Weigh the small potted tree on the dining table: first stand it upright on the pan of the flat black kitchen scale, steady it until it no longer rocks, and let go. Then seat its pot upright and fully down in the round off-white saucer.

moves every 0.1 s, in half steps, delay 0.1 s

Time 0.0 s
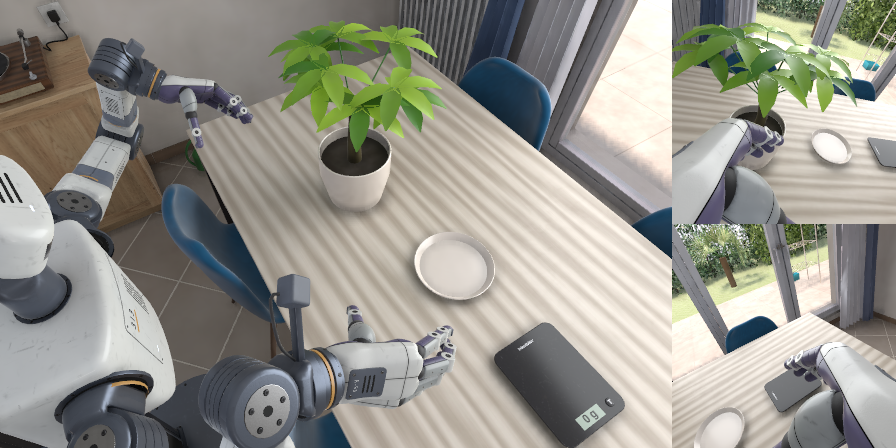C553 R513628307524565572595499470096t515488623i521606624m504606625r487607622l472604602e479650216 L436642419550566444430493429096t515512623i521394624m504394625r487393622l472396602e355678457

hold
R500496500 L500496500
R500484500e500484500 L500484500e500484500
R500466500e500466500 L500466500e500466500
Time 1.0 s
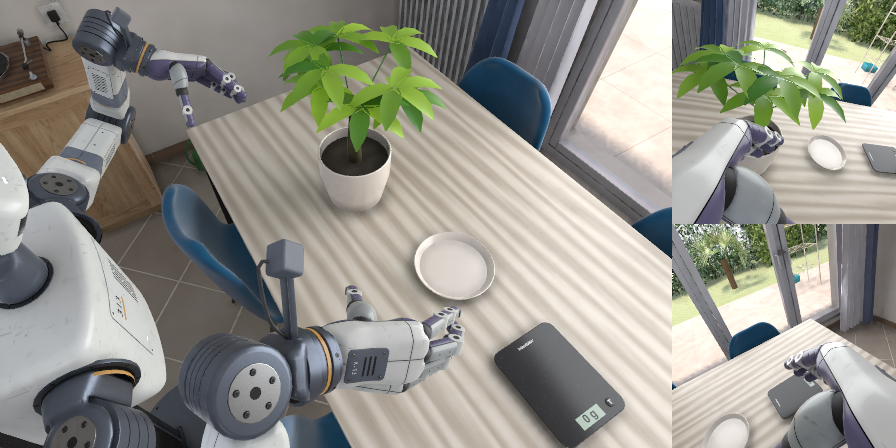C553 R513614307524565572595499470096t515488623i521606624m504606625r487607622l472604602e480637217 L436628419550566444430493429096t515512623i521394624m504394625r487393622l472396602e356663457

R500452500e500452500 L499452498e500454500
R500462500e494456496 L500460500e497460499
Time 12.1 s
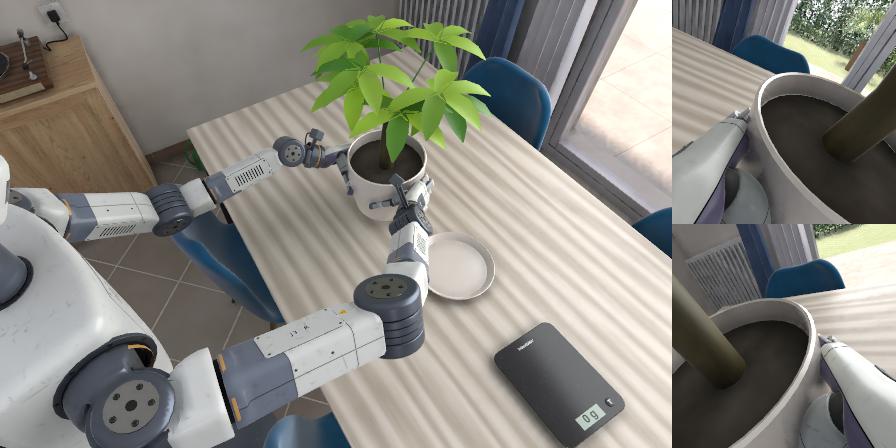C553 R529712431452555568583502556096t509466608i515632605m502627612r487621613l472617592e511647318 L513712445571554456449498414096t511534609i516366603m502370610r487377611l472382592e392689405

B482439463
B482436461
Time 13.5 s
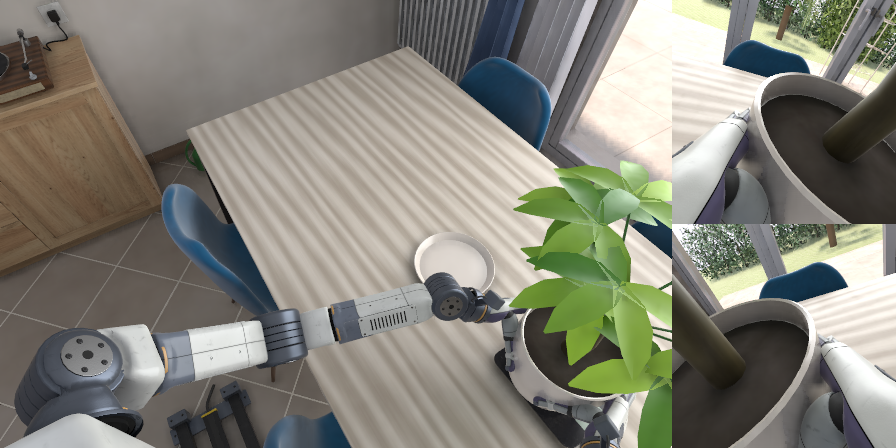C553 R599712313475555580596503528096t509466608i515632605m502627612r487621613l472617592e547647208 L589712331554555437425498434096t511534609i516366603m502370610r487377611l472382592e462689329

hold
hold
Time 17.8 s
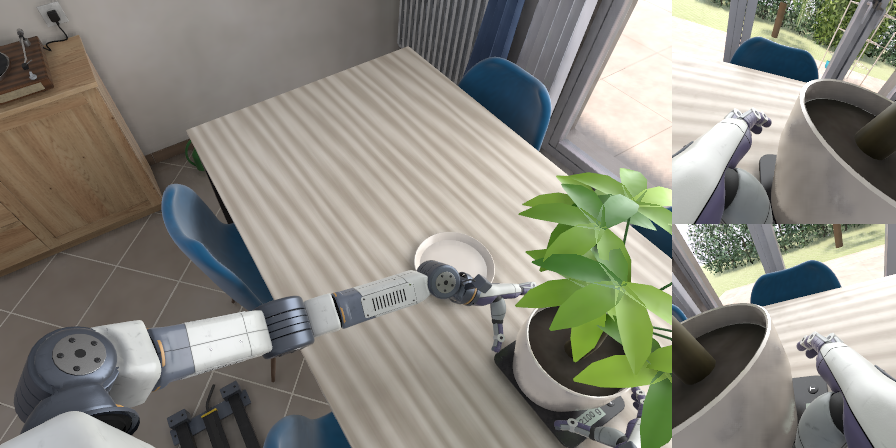C553 R608719305473558577595501532096t515464606i521630607m503631608r487630605l469625583e546649215 L587719343551557436422499437096t515536606i521370607m504369608r487369604l469375583e466684331

R485526545502500499500 L537526450502500499500
R479524553 L540522441
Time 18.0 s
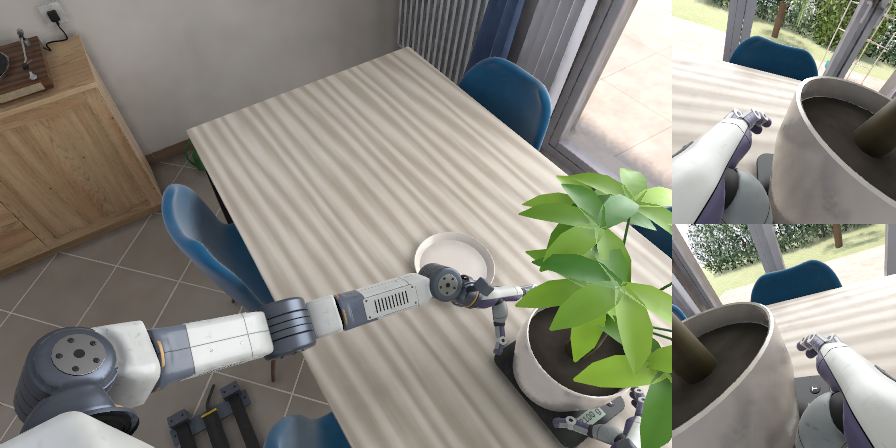C553 R607720308473558577595500532096t515464606i521630607m503631608r487631605l469625583e545650216 L589721340551557436422499437096t515536606i521370607m504369608r487369604l469375583e467683330

R482512543t500504505i500494506m501493506r500494505l502495506e485524524 L530510455t500496504i500506505m500506505r500507505l502505506
R478500543t500512510i500488510m501487510r500488510l503490511 L525500459t500488510i500508507m500512510r500513510l503510511
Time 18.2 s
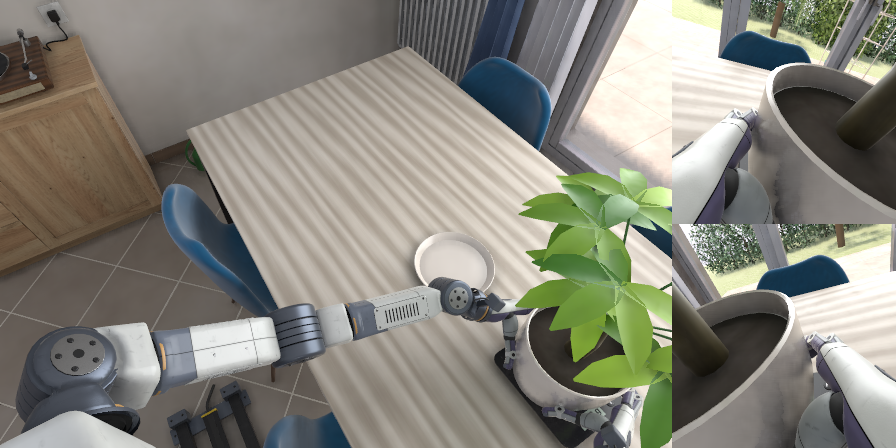C553 R605723313473558577595500532096t515464606i521630607m504631608r487630605l469625583e543654221 L593723335551557436422500437096t515536606i520369606m504369608r487369605l469375583e472681326

R474500542t500511509i500492507m500487510r500489509l502490510 L524498450i502502501m500512510r500512510l502511511e520484483
R472500538t502507505i502493504m500500499r500496503l501496504 L522498451t502498502i503504502m500504503r500505504l501503503e517486486
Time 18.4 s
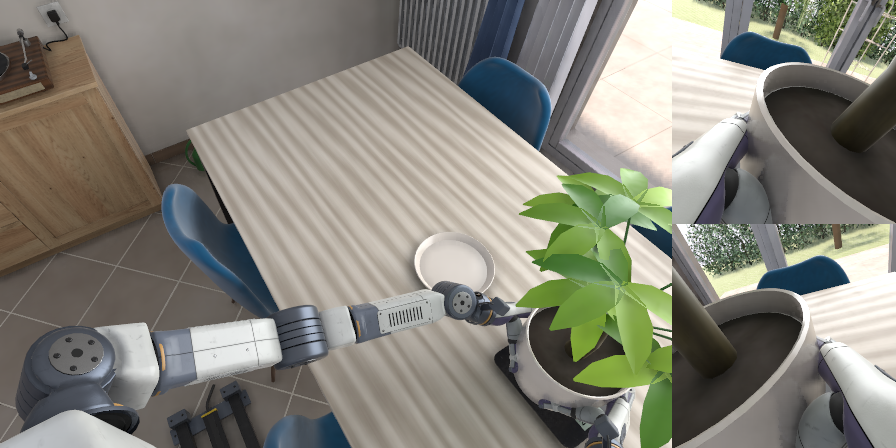C553 R605722315475558578595500531096t513466609i519630608m504624614r487625610l471620589e542655222 L594723334553557437423500436096t513534609i518369607m504374613r487376610l471380589e473680324

R470502539t504503501 L521500453t504497501i504507505m501502499r500499499l500498498e514490485
Rm501500498 Le513492481
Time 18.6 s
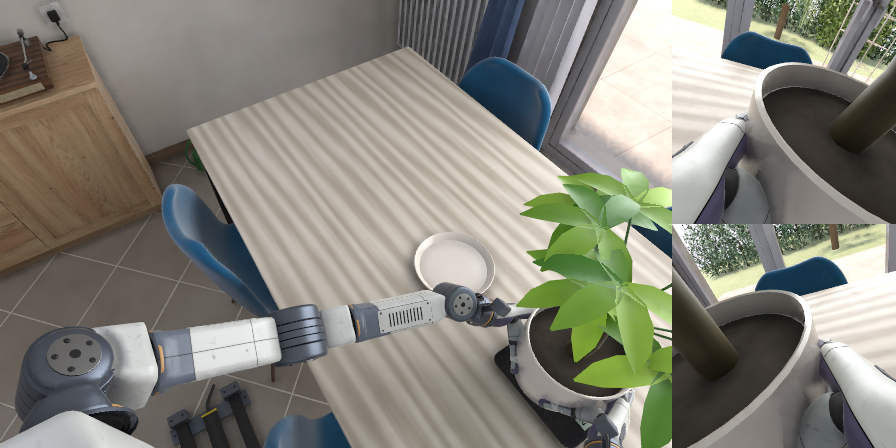C553 R605722315476557578596500529096t509467610i516630608m503625614r487620614l472616593e542655222 L595722334553556437424499435096t510533610i517368605m502373614r487381614l472384593e473679325

hold
R471502534
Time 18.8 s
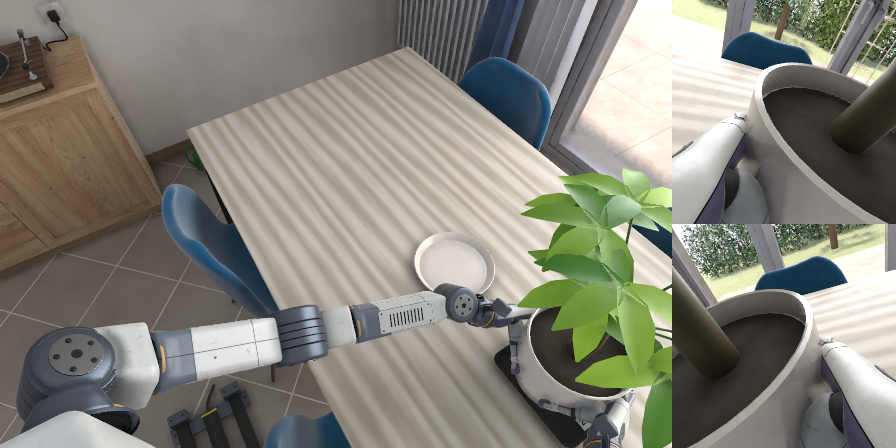C553 R605722315476557579596500529096t509465608i516630607m503625613r487620613l472616593e542656221 L595722334554556437424499435096t510534609i517368605m502373612r487379613l472382592e473679325

R471496534 L515494455
R471482534 L515480455
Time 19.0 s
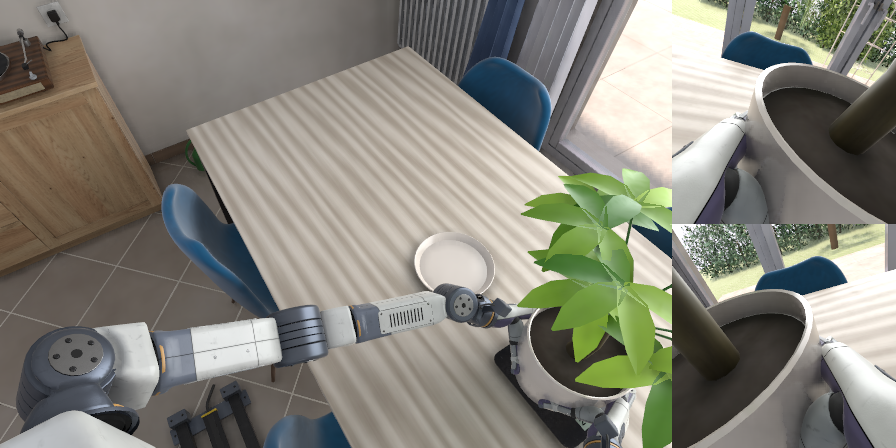C553 R605722315476556579596500529096t509465607i516630607m503625613r487620613l472616593e542656221 L595722333554555437424499435096t510534608i517368605m502373612r487379613l472382591e474679325

R470464537 L514462458
R465440543 L509438463
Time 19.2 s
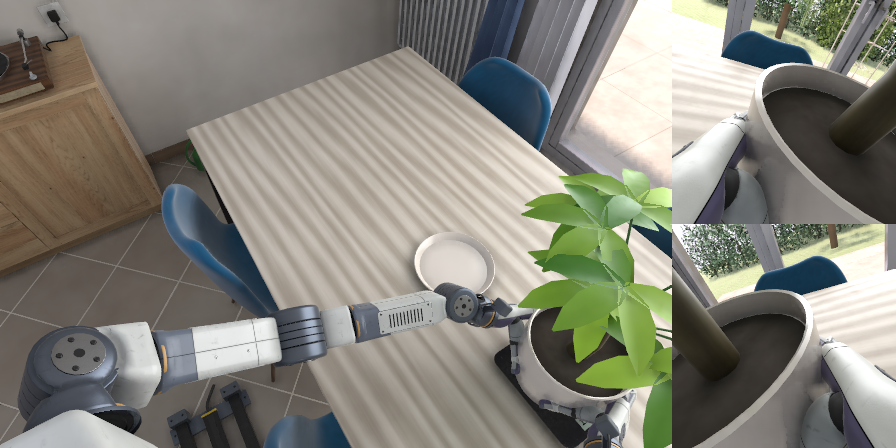C553 R605722315476556579596501529096t508466607i516630607m502625613r487620613l472616593e542655221 L595722333554556436424498435096t509533609i517368605m502373612r487379613l472382591e473680325

R447428559 L492426482
R424440585 L469438508
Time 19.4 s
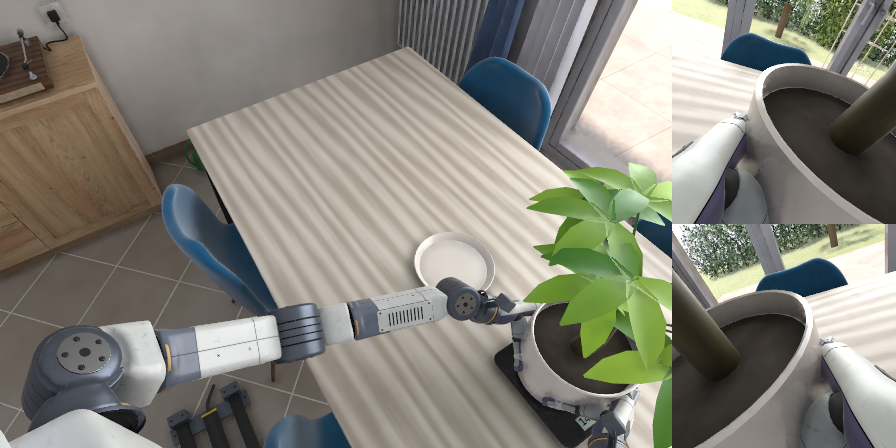C553 R605717316475556579596502529096t507466607i516630607m502625613r487620613l472616593e544651218 L595717334554555436424498435096t509533609i516368605m502373612r487379613l472382591e471681327

R422462590 L467460515
R440478574 L484478497
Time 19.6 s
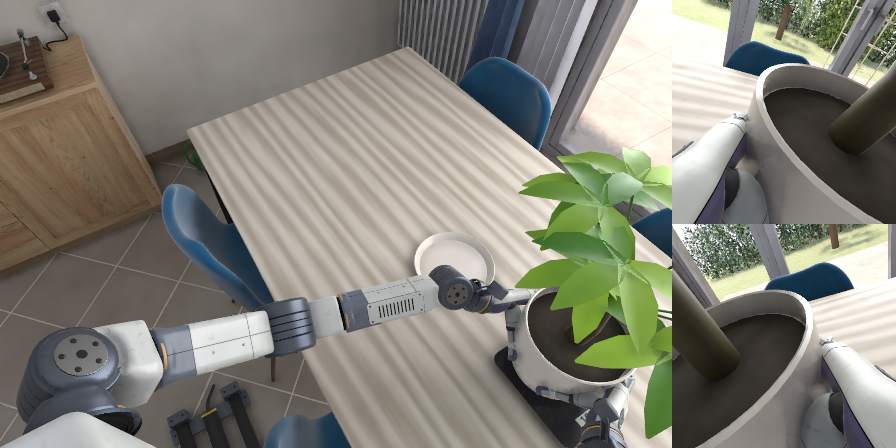C553 R601713321475555579596501529096t507466607i516630607m502625613r487620613l472616593e545648218 L590713339554555437425498434096t509533609i516368605m502373612r487379613l472382591e467683331

hold
hold
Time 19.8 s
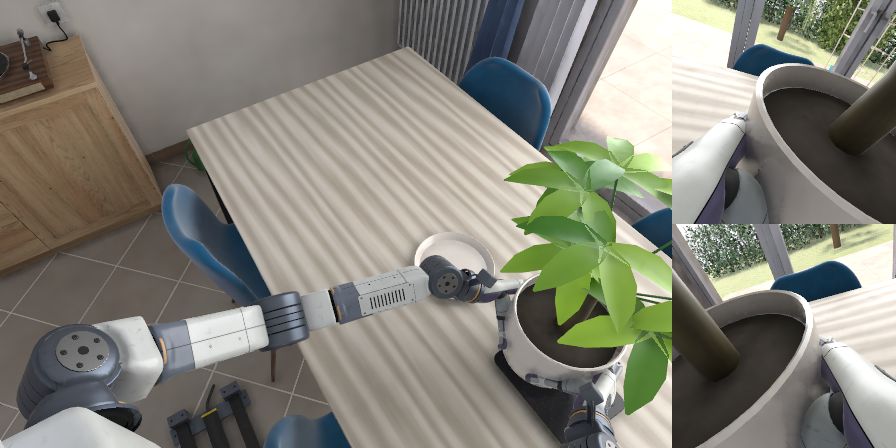C553 R598712325475556579596501529096t507466607i516630607m502625613r487620613l472616593e544648220 L588713343554555436425498434096t509533609i516368605m502373612r487379613l472382591e464684334

hold
B500501500
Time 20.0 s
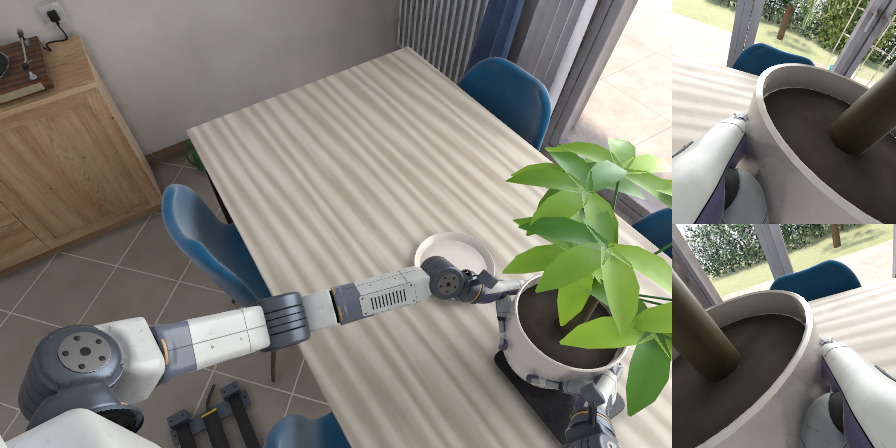C553 R599713324475556579596502529096t507465607i516630607m502625613r487620613l472616593e544648220 L589713342554555436425498434096t509533609i516368605m501373612r487379613l472382591e464684334

B500507500
B500518500
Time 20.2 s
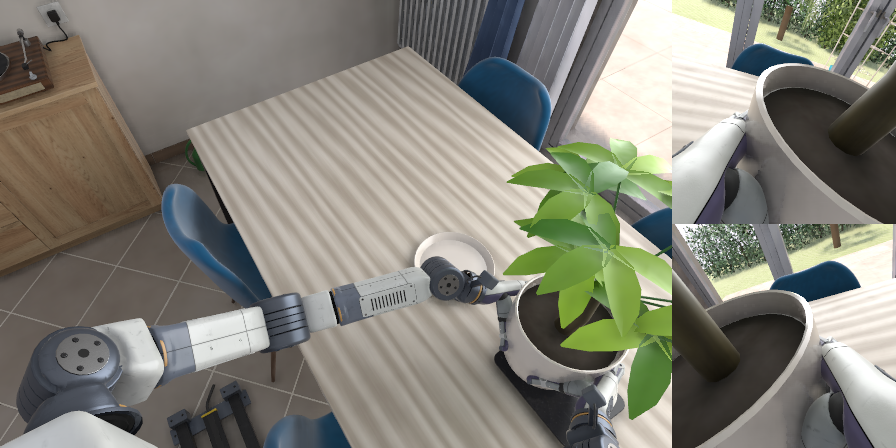C553 R599712324475555579596501529096t507466607i516630607m502625613r487620613l472616593e544648220 L588712342554555436425498434096t509533609i516368605m501373612r487379613l472382591e464684334

B500532501
B500543501
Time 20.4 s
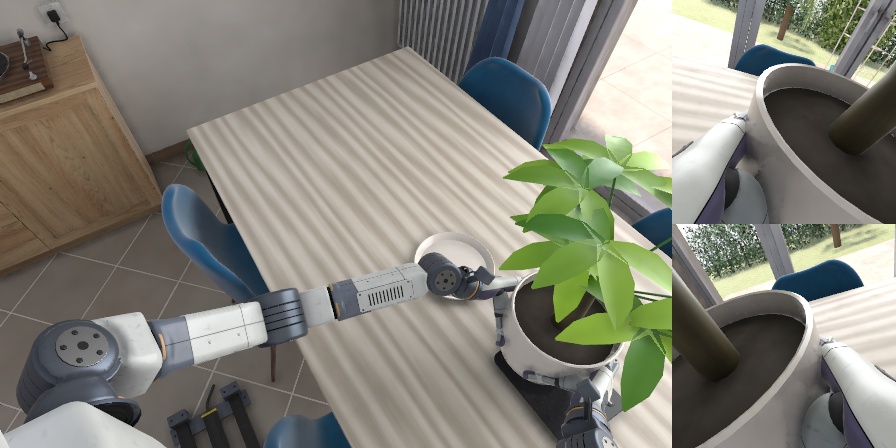C553 R597713328475555579596502529096t507465607i516630607m502625613r487620613l472616593e543648222 L587713345554555436425498434096t509533609i516368605m501373612r487379613l472382591e462684337

B500553501
B500560501
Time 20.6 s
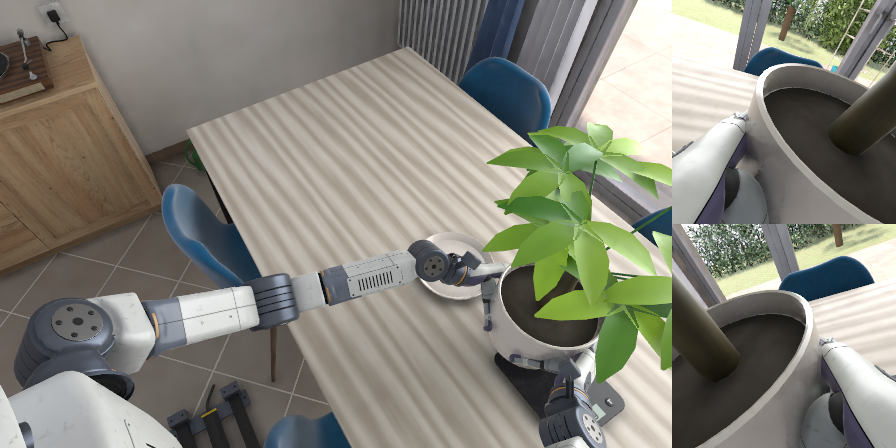C553 R592713337475555579596502529096t507465607i516630607m502625613r487620613l472616593e539648230 L581713355554555437425498434096t509533609i516368605m501373612r487379613l472382591e458684344

B500564501
L511484461 B500564501
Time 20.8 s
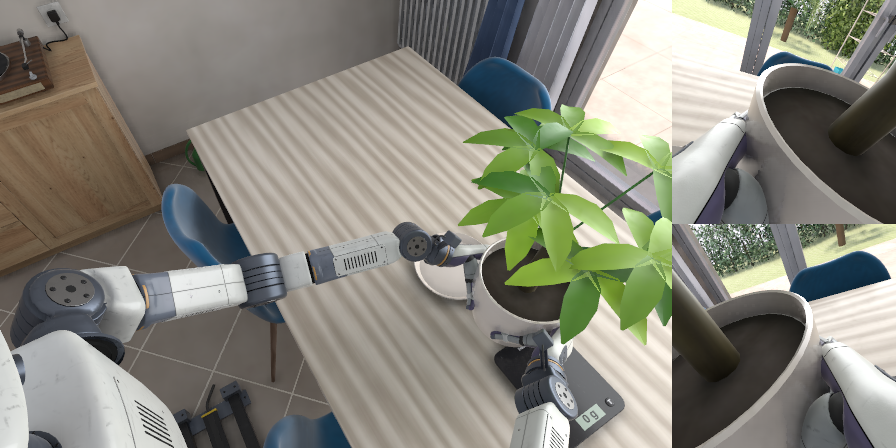C553 R585713350475555579596502530096t507465607i516630607m502625613r487620613l472616593e532648242 L574713367554555437425498434096t509533609i516368605m501373612r487379613l472382591e452684355

B500561500
B500556500
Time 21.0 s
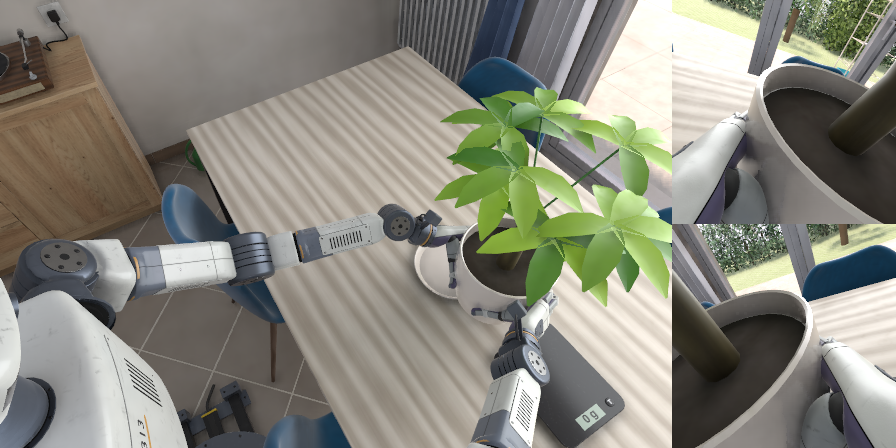C553 R578713362475556579595502530096t507466607i516630607m502625613r487620613l472616593e525648254 L567713380554555437425498434096t509533609i516368605m501373612r487379613l472382591e444684368

B500548501
B500539501
